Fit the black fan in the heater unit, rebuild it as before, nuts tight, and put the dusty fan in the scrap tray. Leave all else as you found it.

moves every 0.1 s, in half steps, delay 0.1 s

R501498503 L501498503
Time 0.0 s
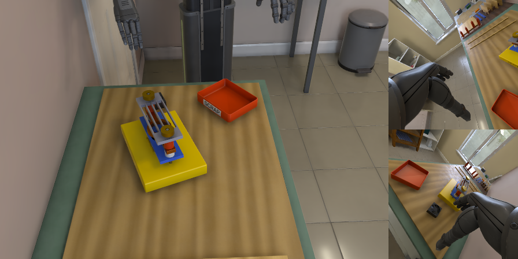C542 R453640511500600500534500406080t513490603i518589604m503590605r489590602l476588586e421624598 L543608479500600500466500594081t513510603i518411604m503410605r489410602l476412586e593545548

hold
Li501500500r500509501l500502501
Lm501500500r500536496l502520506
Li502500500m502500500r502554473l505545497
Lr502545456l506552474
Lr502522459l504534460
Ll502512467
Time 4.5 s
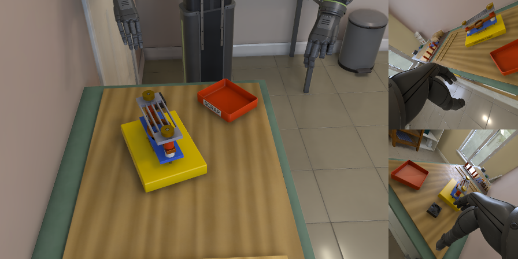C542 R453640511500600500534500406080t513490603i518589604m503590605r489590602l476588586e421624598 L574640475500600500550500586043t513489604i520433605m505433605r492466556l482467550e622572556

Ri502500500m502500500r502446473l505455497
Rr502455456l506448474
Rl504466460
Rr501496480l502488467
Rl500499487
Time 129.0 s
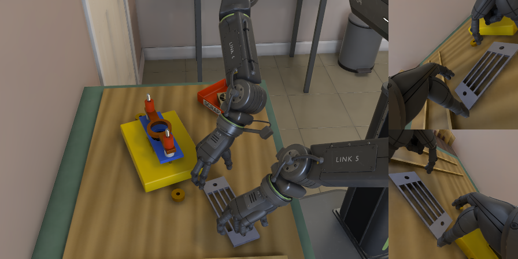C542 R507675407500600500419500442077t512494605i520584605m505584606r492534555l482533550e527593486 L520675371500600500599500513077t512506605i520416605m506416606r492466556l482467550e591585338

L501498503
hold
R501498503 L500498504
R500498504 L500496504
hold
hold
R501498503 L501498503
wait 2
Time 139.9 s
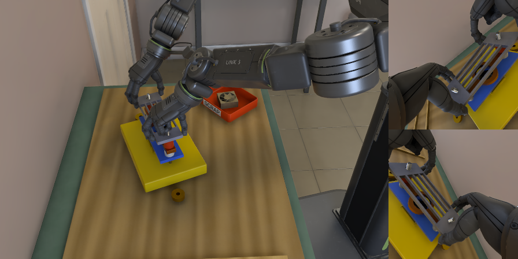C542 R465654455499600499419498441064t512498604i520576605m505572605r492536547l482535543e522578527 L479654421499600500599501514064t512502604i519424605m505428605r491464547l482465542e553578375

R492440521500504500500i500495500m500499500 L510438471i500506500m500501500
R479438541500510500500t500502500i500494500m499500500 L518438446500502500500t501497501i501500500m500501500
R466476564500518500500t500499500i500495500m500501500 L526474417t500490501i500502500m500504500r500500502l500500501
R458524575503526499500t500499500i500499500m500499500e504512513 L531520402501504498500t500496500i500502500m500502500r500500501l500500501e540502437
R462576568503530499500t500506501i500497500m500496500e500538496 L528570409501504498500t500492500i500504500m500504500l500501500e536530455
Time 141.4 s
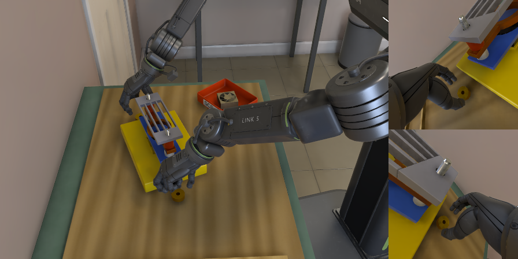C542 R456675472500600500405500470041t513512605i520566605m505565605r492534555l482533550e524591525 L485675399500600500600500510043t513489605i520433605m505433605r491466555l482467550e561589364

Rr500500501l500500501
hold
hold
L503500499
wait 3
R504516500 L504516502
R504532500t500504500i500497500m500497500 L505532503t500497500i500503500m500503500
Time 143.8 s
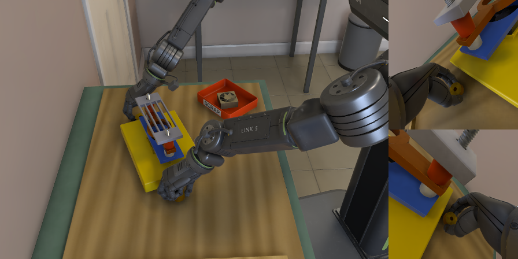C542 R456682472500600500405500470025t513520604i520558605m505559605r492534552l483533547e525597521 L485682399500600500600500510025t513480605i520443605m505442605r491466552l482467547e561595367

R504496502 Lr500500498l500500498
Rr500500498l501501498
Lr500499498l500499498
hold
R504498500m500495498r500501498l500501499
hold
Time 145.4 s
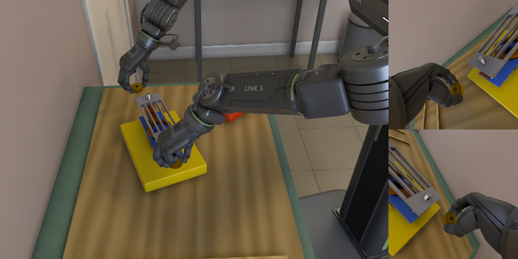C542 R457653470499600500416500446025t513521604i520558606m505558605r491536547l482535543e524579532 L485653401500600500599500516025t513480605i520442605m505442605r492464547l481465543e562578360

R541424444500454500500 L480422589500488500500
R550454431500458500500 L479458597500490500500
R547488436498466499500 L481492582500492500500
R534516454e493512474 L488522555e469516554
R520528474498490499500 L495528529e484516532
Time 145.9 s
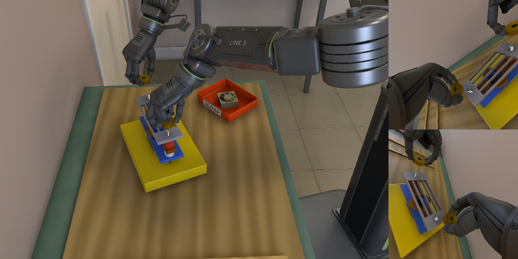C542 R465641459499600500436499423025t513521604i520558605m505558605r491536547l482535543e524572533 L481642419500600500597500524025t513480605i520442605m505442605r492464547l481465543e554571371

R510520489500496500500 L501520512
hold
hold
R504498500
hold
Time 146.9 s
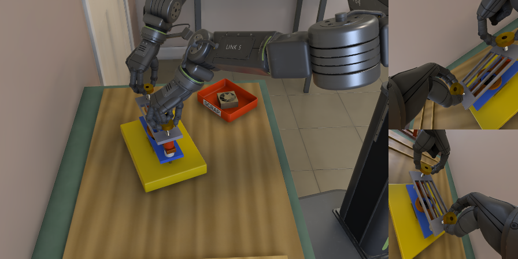C542 R466646456500600500438500422025t513521604i520558605m505558605r491536547l482535543e523575530 L480646421500600500597500524025t513480605i520442605m505442605r492464547l481465543e553575374

R504512500
hold
hold
hold
R504506500 L503506499
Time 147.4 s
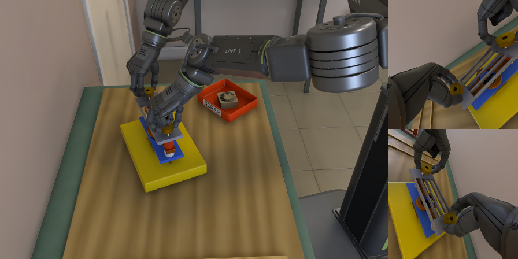C542 R466648456500600500438499422025t513521604i520558605m505558605r491536547l482535543e523576530 L480648421500600500597500524025t513480605i520442605m505442605r492464547l481465543e553576375

R503512499500502500500 L503512499500502500500
R503510499500516500500 L503512499500516500500
R503506499500532500500 L503506499500532500500
R504500500500544500500 L504500500500544500500
R504498500500548500500 L504500500500548500500
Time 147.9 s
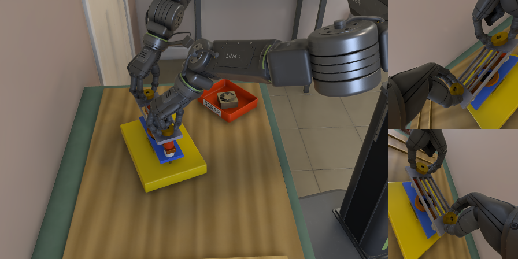C542 R466650456500600500430500429025t512521604i520558605m505558605r491536547l482535543e523576529 L480650421500600500599500513025t513480604i520443605m505443605r492464547l481465543e553577374

R504498500500550500500 L504500502500548500500e507492486
R504498500500550500500 L504498500500550500500
R504500500500550500500 L504498500500550500500t499488497i500507498
R503500499500548500500t501508498i500495499m500495498 L502498501502548501500t499491498i500505499m500504499
R498498499500534500500t500503500i500498500m500498500 L497498501502532501500t500497500i500502500m500502500
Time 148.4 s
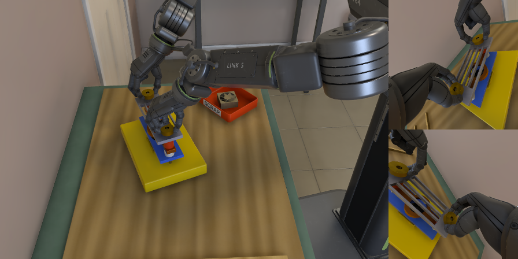C542 R466650456500600500409500458025t512521604i520558605m505559605r491536547l482535543e522576527 L480650421500600500597500477025t513480604i520442605m505442605r492464547l481465543e555575370

R495496497t500499500i500501500m500501500 L494498504500518500500t501500500i499499500m500499500
R493496496t500499500 L492498503t501501500i499498500
R492498498t501499500i500503500m500503500 L490500502500500500500t500501500i500497500m500497500
R495500497500496500500t501500500i500503500m500503500 L481500488500494500500i500496500m500497500
R498500495500490500500t501498499i500505500m500505500r500499501l500499501 L471500477500490500500t500502499i500494500m500494500r500501501l500500501
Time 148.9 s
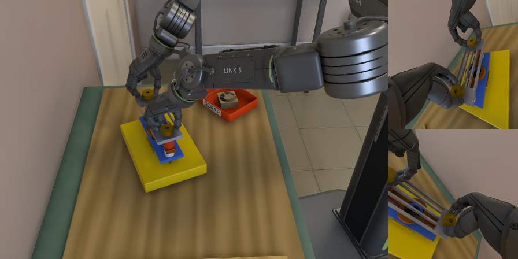C542 R465650456500600500405500468032t511515605i520560605m505560605r491536547l482535543e522577525 L479650421500600500594500467033t513486605i520440605m505441605r492464547l481465543e555576370

R503498486500486500500t501499499r500498503e497496487 L461500480i500495500r500502503
R501498476500482500500i500503500r500499505l500498504e495496478 L455498496499498502500t499497499r500501505l501502504
R494498463500474500500t502501500l500499503 L462498519499502502500l501503504
R484500461500470500500t503502500i500501500r500500502l501498503 L473498536499504502500t501492500r500500502l501501505
R470500471t502503500r500500502l501500504 L493498546500498500500t503492500r500500502l500500503e483498538
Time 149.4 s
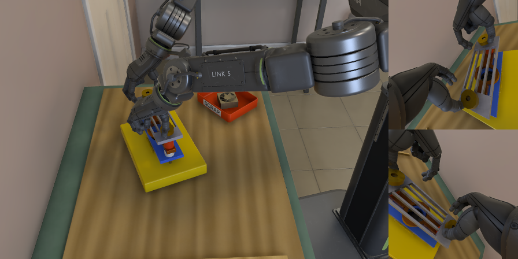C542 R464650451500600500410500456041t513510604i520564605m505565605r491534552l482533546e521576522 L471650420500600500595500469044t509491604i520435605m505435605r492466552l482467547e553578375

R460498491t501505500l501500503 L513498546500490500500t506493500l500500502
R460498513499494502500t499506500r500500502 L532500534500478500500t508497500r500500502
R471498532499490502500t497506500r500500502l500500501 L546500516500468500500t508502501r500500502l500500501
R489498544499486502500t494503500 L550502489500460500500t506506501
R511498546499484502500t493499500 L543500468500460500500t503510502
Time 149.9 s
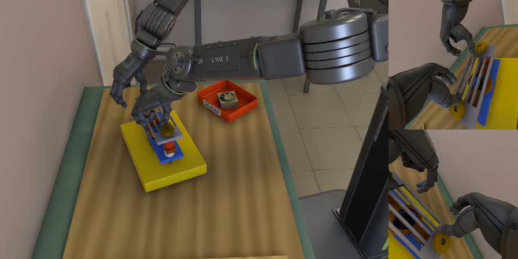C542 R456650451500600500415500448033t518519604i520565605m505565605r491534554l482533550e521578518 L474650426500600500598500480029t515477603i520435605m505435605r492466554l482467549e551575379

R533500537500482500500t493494501r500500501 L526500453499466502500t499511502r500500501
R548500520500482500500t495492501e505488538 L506500447499474502500t496511501
R554500495500482500500t498490501e502490519 L484500452500478500500t493508500
R548500475500482500500t501491501 L468500462500482500500t492502500
R533500456500476500500t504494500 L458498486500490500500t492497500
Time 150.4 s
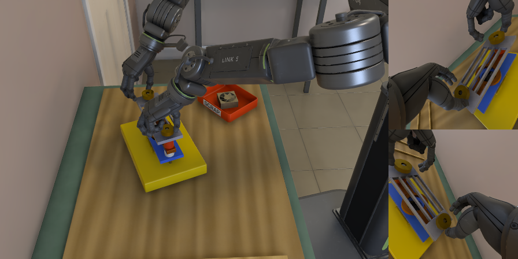C542 R463650456499600500422499437038t506514604i520565605m505565605r491534555l482533550e522577526 L476650418500600500600500502048t518495604i520435605m505435605r492466555l482467550e553575374

R514500449501468498500t506497500 L457498510500498500500t494491500
R493500452501462498500t506502500 L468498533500504500500t497489500
R476500463500464500500t504504500 L486498547t502488500e480504544
R464498487499476502500t502507500 L510500547499492502500t507489500
R462498510499490502500t499509500 L530498539499476502500t512494501
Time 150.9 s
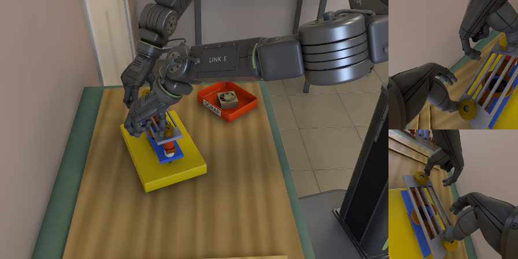C542 R463650446501600500439501421045t516507604i520565605m505565605r491534555l482533550e521579520 L470650420501600500600499503037t501485603i520435605m505435605r492466555l482467550e550577380

R469498536499500502500t496507500 L545498522499464502500t514501502
R484498550t494503500 L554498500500460500500t512509503
R507498553500498500500t493499500 L549500473500466500500t507515503
R530500544500492500500t493493501e505494543 L538500456500474500500t501517503
R548500524500486500500t497490501 L512500445500480500500t496515501
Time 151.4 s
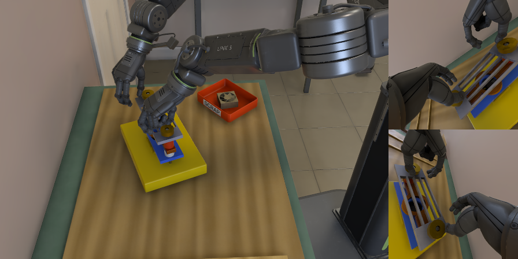C542 R459650453500600500441500419030t511522603i520565605m505565605r491534555l482533550e522582521 L477650422500600500597500526033t523480604i520435605m505435605r492466555l482467550e550574380

R555500501502484501500t499490501 L489500445500482500500t492509500
R549500478500484500500t503492500 L469500460500482500500t491503500
R536500460500484500500t505495500 L456500480500482500500t493497500
R513500451500484500500t506499500 L456500507500482500500t495492500
R491500451500484500500t504501500 L462500526500482500500t499488500
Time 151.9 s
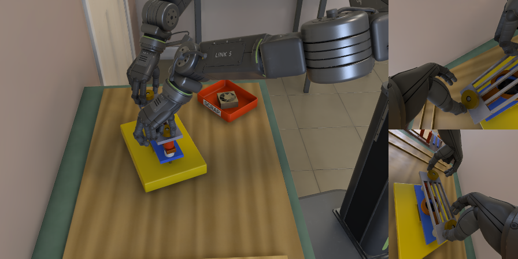C542 R468650451500600500450500413044t511508604i520565605m505565605r491534555l482533550e523581527 L473650414501600500592500539051t509499604i520435605m505435605r492466555l482467550e551576379

R470498465500484500500t502504500 L479500537499482502500t505487500e480512559
R461498485500482500500t500505500 L494500539499482502500t511490501e484506550
R461498512500482500500t498506500 L497498537499482502500t515495501
R465500530500484500500t495504500 L498500530499484502500t514501501
R471500530499488502500t494501500 L520500532500488500500t508504501
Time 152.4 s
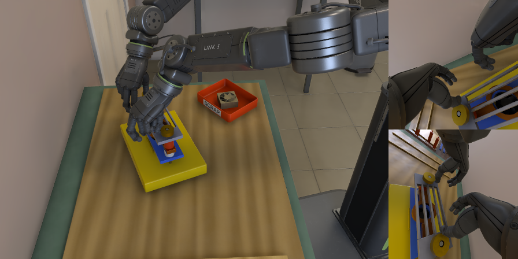C542 R461650446500600500462500408036t518516604i520565605m505565605r491534555l482533550e522586516 L469650420500600500587500550034t512481604i520435605m505435605r492466555l482467550e548577389

R479500523t493497501 L545498531t500504501
R496498534t495495501 L564496512t496504501
R518498549t499497500 L566496488
R544498546t501499500 L551498478
R561498530501498498500t502499500e506482568 L528498485500496500500e506490483
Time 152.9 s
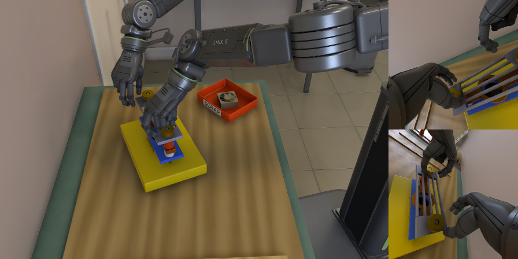C542 R459650454500600500465500406038t511514605i520565605m505565605r491534555l482533550e522588518 L478650422500600500585500553039t513486605i520435605m505435605r492466555l482467550e548576386

R551498514501478498500 L512498495500476500500
R529498505501458498500t501500500 L503500499500458500500
R513500500500460500500 L503500499500462500500
hold
L503498499500492500500
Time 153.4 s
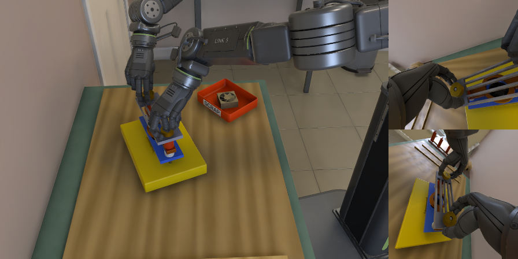C542 R466650456500600500483500401038t512514605i520565605m505565605r491534555l482533550e523588526 L480650421500600500573500568039t513486605i520435605m505435605r492466555l482467550e548576387

R505496498
hold
hold
R503500499500502500500t500505500i500496500m500495500 L503500499500502500500t500494500i500505500m500505500
R503500499500506500500 L503500499500506500500
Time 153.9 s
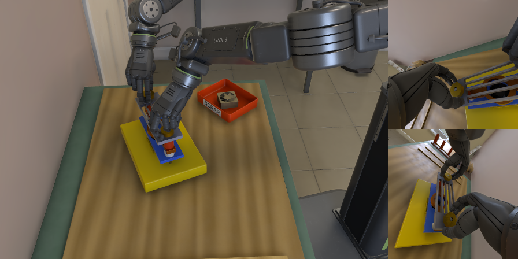C542 R466650456500600500485500401038t512514605i520565605m505565605r491534555l482533550e523588525 L480650421500600500572500570039t513486605i520435605m505435605r492466555l482467550e548576388

Rt500505500i500496500 Lt500494500i500505500
Rt500505500i500496500m500495500 Lt500494500i500506500m500505500
Rt500505500i500496500m500495500 Lt500494500i500505500m500505500
R503498499500502500500t500500499i500496500m500500501 L503500499500502500500t500498500i500501500m500501500
R503500499500516500500t500499500i500496501m500501500 L503500499500516500500t500491497i500504498m500503498r500500499
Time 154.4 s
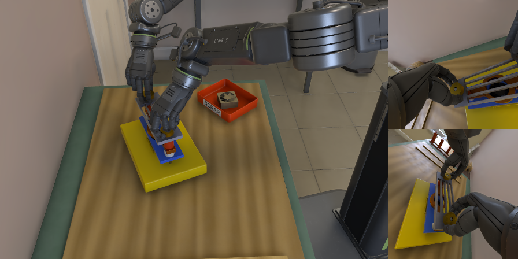C542 R466650456500600500483500402027t512519605i520559605m505559606r491534555l482533550e523588526 L480650421500600500574500568026t513480605i520441606m505441606r492466555l482467550e548576387

R502500501500530500500t501509498i500498499m500496498r500500499 L503500499500530500500t501483494i499508497m500506497r500500497l501500498
R504498502500542500500t502518496i499495499m500492497r500500497l500500498 L503498499500542500500t502478492i499511497m500509496
R504498502500546500500t502515497i499497498m500493498l501500498e499470515 L503498499500546500500m500509497e509488469
R503498499500546500500t502514497i499494499m500493498 L503498499500546500500r500500498l501500498
R503498499500546500500t502515496i499493498r500500498l501501498 L502498501500546500500t501480494r500500498
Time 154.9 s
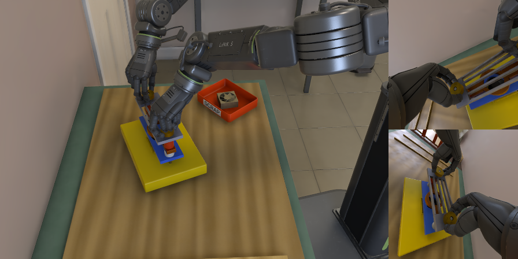C542 R466651456500600500460500409025t512521604i520558605m505558605r491534553l482533548e524585529 L480651421500600500588500548024t513478604i520441605m505442604r492466553l482467548e549575383

R503498499500546500500m499492497r500500498 L502498501502546501500r500500498l500500498
R504498500500546500500r500500498l500500498 L502498501502548501500
R504498500500546500500t503515496r500500498l500500498e495468488 L502498501502548501500r500500498l500500498e511492474
R504498500498546499500 L502498501500546500500
R503496499498538499500m500493498r500501498l500500498 L502498501500536500500
